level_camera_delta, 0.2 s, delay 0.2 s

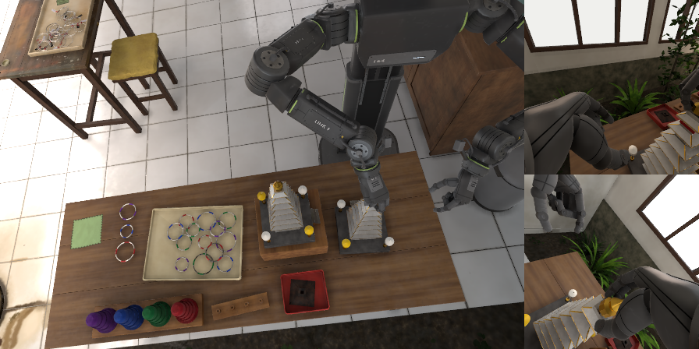R 187 950 341, -2 100 2, 40 3 -92, 32, tips 13 17 105, 20 61 105, 5 61 105, -8 33 54, -18 33 48. L 349 958 332, -64 77 -2, -2 0 100, 28, tips 12 -11 104, 12 -67 105, 5 -36 62, -8 -34 55, -18 -33 50. Base. Camera 2073, -12 90 41, 99 14 0

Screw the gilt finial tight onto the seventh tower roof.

R500498497499387497501t500499500i500500500m500500500r500501501l500500501 L500500500500500500500t500500500i500499500m500499499r500500500l500500500 B500500500
